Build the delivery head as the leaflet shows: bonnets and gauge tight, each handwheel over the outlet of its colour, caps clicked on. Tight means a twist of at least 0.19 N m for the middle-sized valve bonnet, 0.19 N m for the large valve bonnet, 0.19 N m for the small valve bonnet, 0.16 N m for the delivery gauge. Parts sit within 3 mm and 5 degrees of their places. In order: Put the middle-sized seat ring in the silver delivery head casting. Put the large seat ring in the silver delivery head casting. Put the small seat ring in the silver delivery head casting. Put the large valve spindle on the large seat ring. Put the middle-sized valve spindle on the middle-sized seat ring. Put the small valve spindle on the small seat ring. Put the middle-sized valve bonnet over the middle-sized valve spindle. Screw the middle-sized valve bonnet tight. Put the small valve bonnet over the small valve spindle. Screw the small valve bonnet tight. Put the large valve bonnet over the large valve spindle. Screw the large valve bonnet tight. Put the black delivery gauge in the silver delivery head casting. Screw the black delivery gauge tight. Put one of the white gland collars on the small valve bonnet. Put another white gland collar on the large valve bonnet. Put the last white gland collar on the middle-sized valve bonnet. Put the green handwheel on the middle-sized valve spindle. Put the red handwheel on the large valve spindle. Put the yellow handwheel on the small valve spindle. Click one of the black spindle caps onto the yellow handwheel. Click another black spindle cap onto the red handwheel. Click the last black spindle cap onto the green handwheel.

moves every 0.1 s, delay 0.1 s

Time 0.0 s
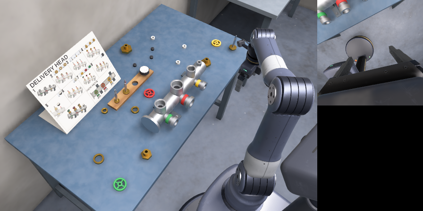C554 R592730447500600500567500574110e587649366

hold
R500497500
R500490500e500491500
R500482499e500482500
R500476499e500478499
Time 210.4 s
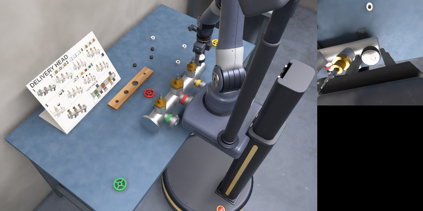C554 R555770520500600500543500590061e565638480

R500500500500448500500
R500500499500447500500
R500499499500448500500
R500499500500447500500
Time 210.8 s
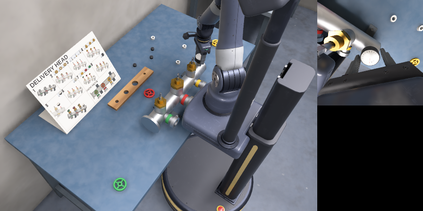C554 R556770520500600500466500594061e565638480

R500500500500447500500
R500500500500449501500
R500500500500458501500
R501500500500470500500
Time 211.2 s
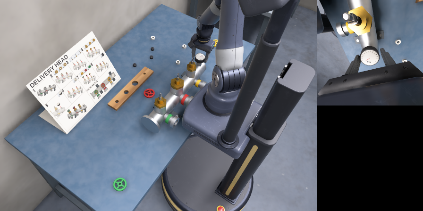C554 R555770520500600500410500543061e565638480

R501500500500484500500
R500500500500494500500
hold
R500499500500500500460
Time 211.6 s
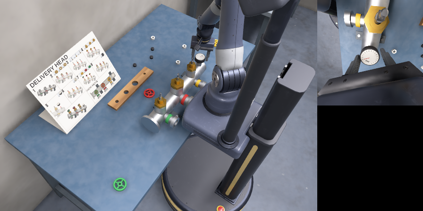C554 R556770520500600500401500515061e565638480

R500499499500501500460
R500500499500501500460
R499500500500500500490
R499500500500501500490
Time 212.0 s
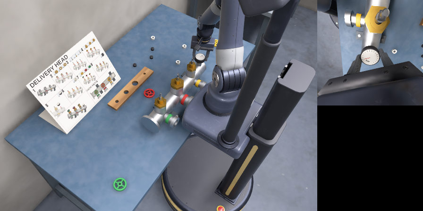C554 R556770520500600500401500516053e566638480

R499500500500508500490
R499500500500518500500
R499500500500533500500
R499500500501546500500
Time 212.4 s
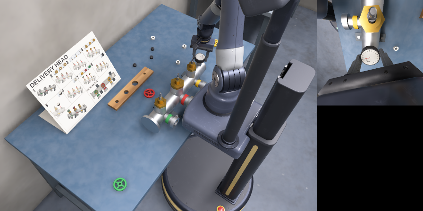C554 R556770520500600500406500534053e566638480

R499500500501552500500
R499500500500553500500
R499500500500554500500
R499500500500554500500
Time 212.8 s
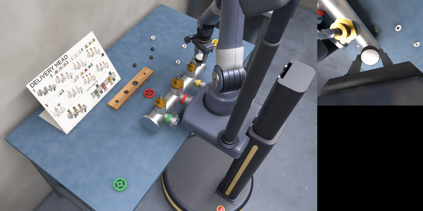C554 R556770520500600500455500589053e566638480

R499500500500553500500
R499500500500553500500
R499500500500554499500
R499500500500554499500
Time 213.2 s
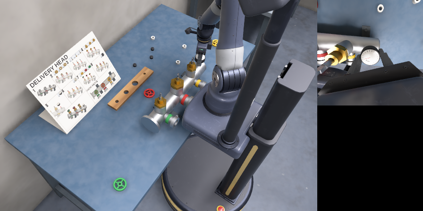C554 R556770520499600500532500595053e566638480

R499500500500554500500
R499500500500553500500
R499500500500553500500
R499500500500554500500
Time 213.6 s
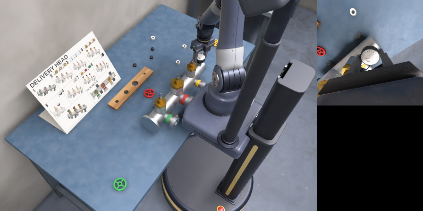C554 R556770520500600500590500544053e566638480

R499500499500554500500
R499500499500553500500
R499500499500554499500
R499500499500553499500
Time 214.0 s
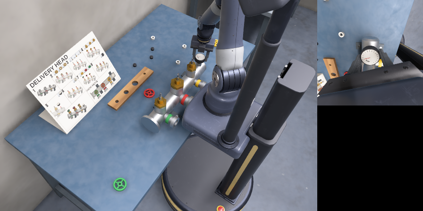C554 R556770520499600500594501466053e566638480

R499500500500554500500
R499500500500554500500
R499500500500553500500
R499500500499554500500
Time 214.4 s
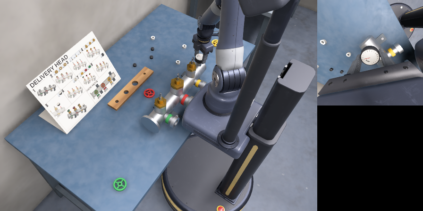C554 R556770520500600500542501409053e566638480

R499500500499554500500
R499500500499554500500
R499500500499553500500
R499500500499551500500
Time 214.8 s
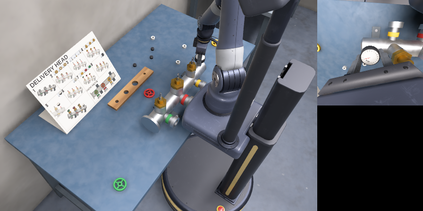C554 R556771520500600500465500406053e566638480

R499500500500543500500
R499500500500531500500
R499500500499517500500
hold
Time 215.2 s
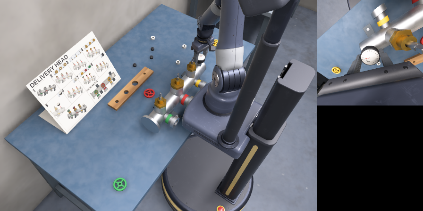C554 R556771520500600500421500439053e566638480

R499500500500502500500
hold
hold
R499500500500500500514
R499500500500500500508
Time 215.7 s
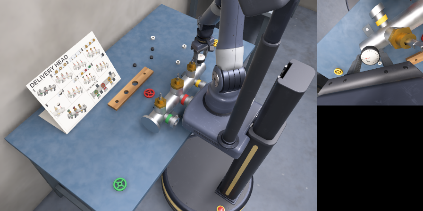C554 R556771520500600500419500441053e565638480

hold
hold
R500499500500499500500
R500499500500492500500
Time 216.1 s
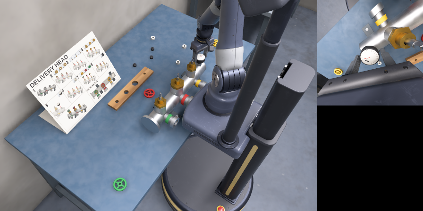C554 R556771520500600500419500441061e565638480

R500500500500483500500
R500500500500468500500
R500500500500455500500
R500500499499448501500
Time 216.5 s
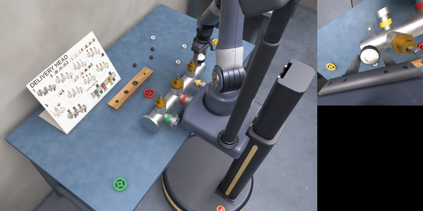C554 R556771520500600500438500422061e565638480

R500500499499447500500
R501500500500448500500
R500500500500449501500
R500499500500448501500
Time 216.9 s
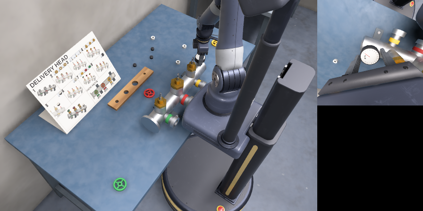C554 R556771520500600500511500401061e565638480

R500499500500447500500
R501500500500447500500
R500500500500448500500
R500500500500447500500
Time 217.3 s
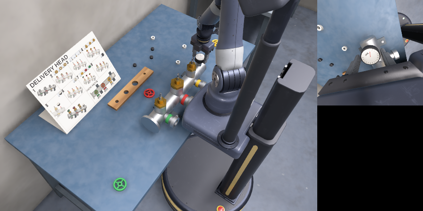C554 R556771520500600500579500438061e565638480

R500500499500447500500
R501500500500447500500
R500499500500448500500
R500499500500449500500
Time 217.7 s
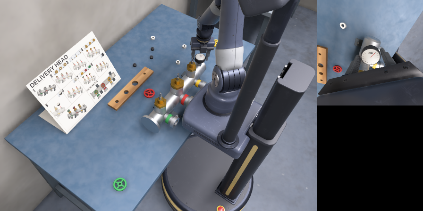C554 R556771520500600500599500514061e565638480

R500500500500448500500
R501500500500447500500
R500500500500447500500
R500500500500448500500
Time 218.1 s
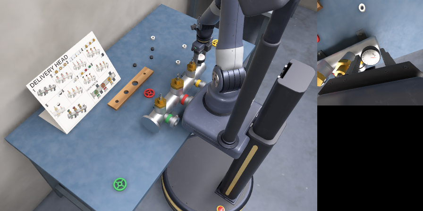C554 R556771520500600500560500580061e565638480

R500500500500447500500
R500500500500448500500
R500500499500447500500
R500499499500447500500
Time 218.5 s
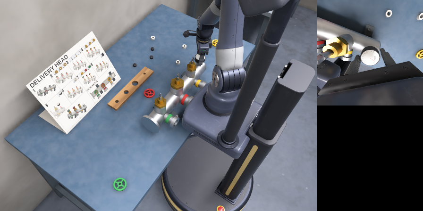C554 R556771520500600500476500597061e565638480

R501499500500447500500
R501500500500447500500
R500500500500449500500
R500500500500459500500
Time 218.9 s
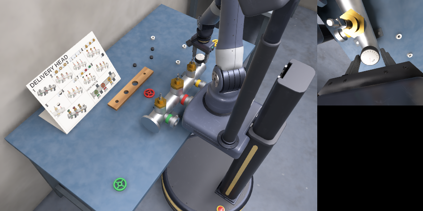C554 R556771520500600500419500559061e565638480

R500500500500470500500
R500500500500484500500
R500499500500495500500
hold
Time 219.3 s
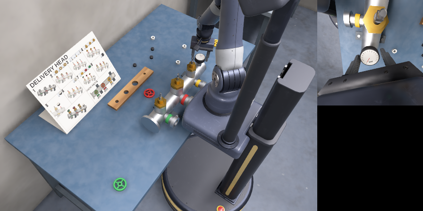C554 R556771520500600500401500516061e565638480

R500500500500500500460
R500500500500500500460
R500500500500500500460
R499500500500500500490
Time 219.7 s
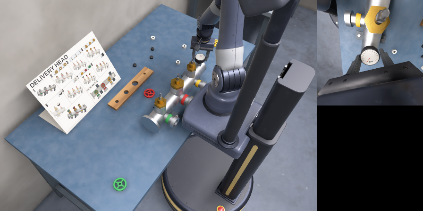C554 R556771519500600500401500515053e565638480

R499500500500502501490
R499500500500508501490
R499500500500517500500
R499500500500533500500
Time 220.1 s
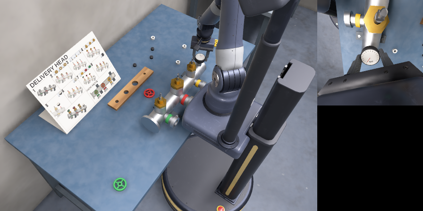C554 R556771519500600500402500520053e565638480

R499500500500546500500
R499500500500552500500
R499500500501554500500
R499500500501554500500
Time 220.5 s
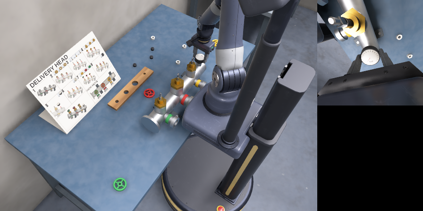C554 R556771519500600500431500572053e565638480

R499500500500553500500
R499500500500553500500
R499500500500553500500
R499500500500552500500
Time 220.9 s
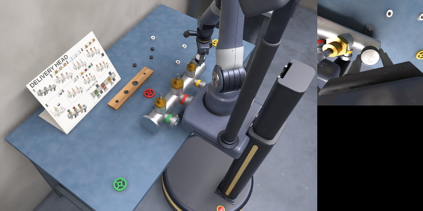C554 R556771520500600500504500600053e565638480

R499500500500554500500
R499500500500554499500
R499500499500553499500
R499500499500553499500
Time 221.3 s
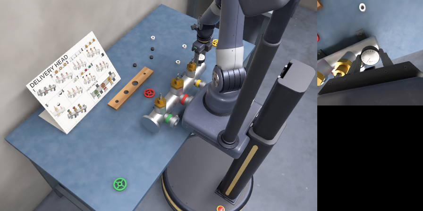C554 R556771520499600500574501567053e565638480

R499500499500554499500
R499500499500554499500
R499500499500553499500
R499500499500553499500
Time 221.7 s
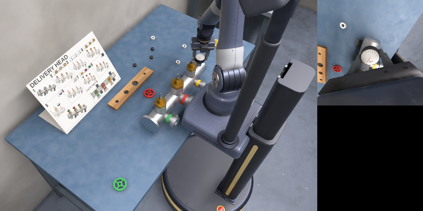C554 R556771520499600500600501495053e566638480

R499500499500553499500
R499500499500553499500
R499500499500553499500
R499500499499554500500
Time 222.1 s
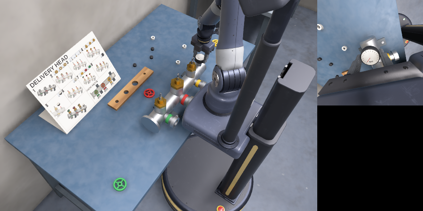C554 R556771520499600500567501425053e566638480

R498500499499554500500
R498500499499553500500
R498500500499553500500
R498500500499554500500
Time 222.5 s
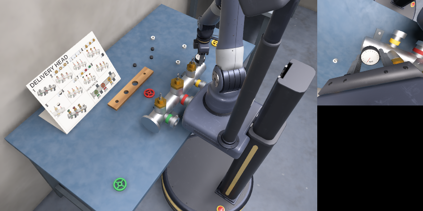C554 R556771520500600501494501400053e565638480

R498500500500552500500
R498500500500542500500
R498500500500532500500
R498500500500517500500
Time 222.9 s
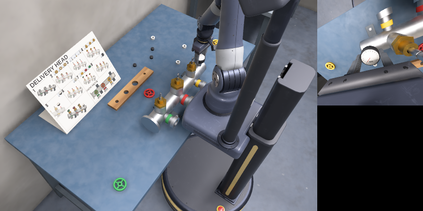C554 R556771519500600500429500430053e565638480

hold
hold
R500500500
hold
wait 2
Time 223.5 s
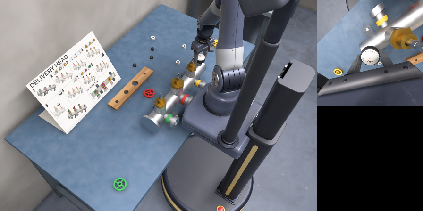C554 R556771519500600500419500441053e565638480

R499500500500500500514
R499500500500500500508
hold
hold
hold
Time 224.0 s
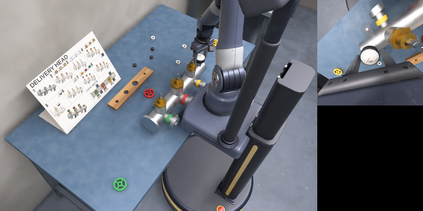C554 R556771520500600500419500441061e565638480

R500500500500494500500
R500499500500486500500
R500499500500471500500
R500500500500457501500
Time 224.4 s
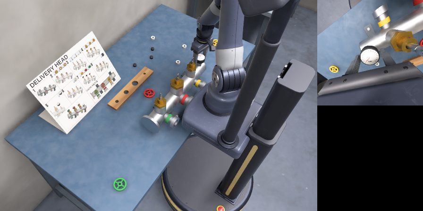C554 R556771520500600500429500429061e565638480

R500500500499448501500
R500500500500447500500
R500500500500447500500
R500500499500447500500
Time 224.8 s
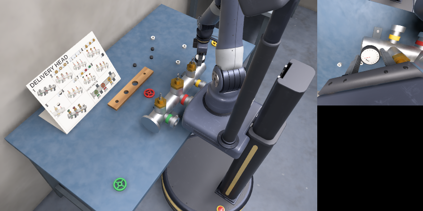C554 R556771520500600500498500400061e565638480

R500500500500447500500
R500499500500447500500
R500499500500447500500
R501500499500447500500
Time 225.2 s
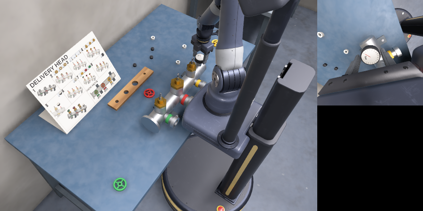C554 R555771520500600500577500436061e565638480

R501500499500447500500
R500500500500447500500
R500500500500447500500
R500500500499447500500
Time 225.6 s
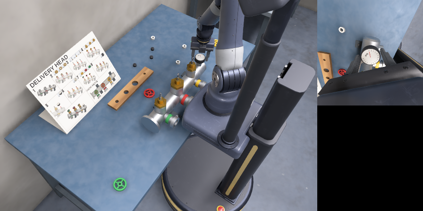C554 R556771520500600500600500501061e565638480

R500499500499456500500
R500499500500467500500
R500500500500482500500
R500500500500493500500
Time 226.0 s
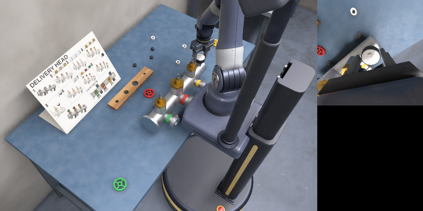C554 R556771520500600500582500558061e565638480

hold
R501500499500500500460
R501500499500500500460
R500500500500500500460
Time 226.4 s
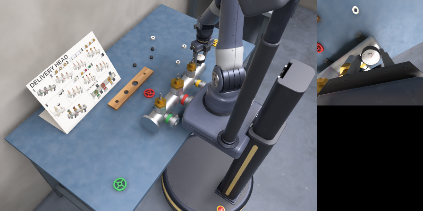C554 R556771520500600500581500559054e565638480

R499500499500501500490
R499500499500501500490
R499500499500506500490
R499500499500515500500
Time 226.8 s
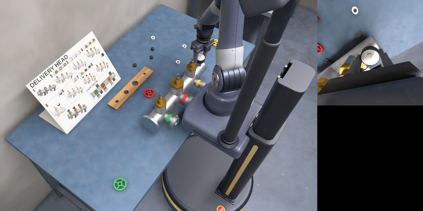C554 R556771520500600500582500558053e565638480

R499500499500530500500
R499500499500545500500
R499500499500553500500
R499500499500555500500
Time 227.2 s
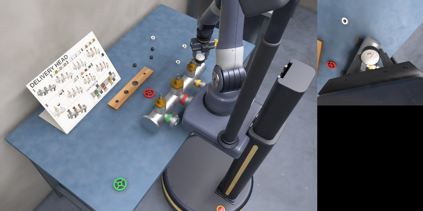C554 R556771520500600500599500510053e565638480

R499500499500556500500
R499500499500556500500
R499500499500556500500
R498500499500556500500
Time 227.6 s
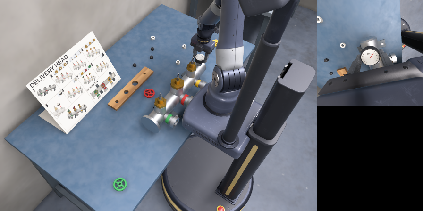C554 R556771520500600500575500434053e566638480

R498500499500555500500
R498500499500555500500
R498500499500555500500
R498500500500555500500
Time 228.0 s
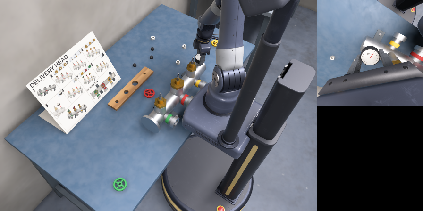C554 R556771520499600500503500400053e566638480

R498500500500543500500
R498500500500527500500
R498500500500514500500
hold
